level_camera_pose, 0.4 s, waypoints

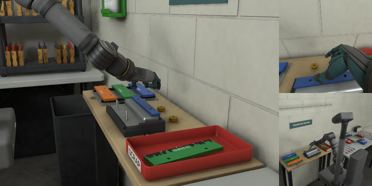R 23 235 897, 9 69 72, 99 0 -13, 42, tips 13 2 105, 12 76 105, 5 37 62. Base. Camera 342, 0 27 96, 100 0 0
R506559474509569572599500487042t500500500i500500500m500500500 B500500500

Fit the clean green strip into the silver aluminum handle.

R493559514479570569595500530042i500499500m500500499
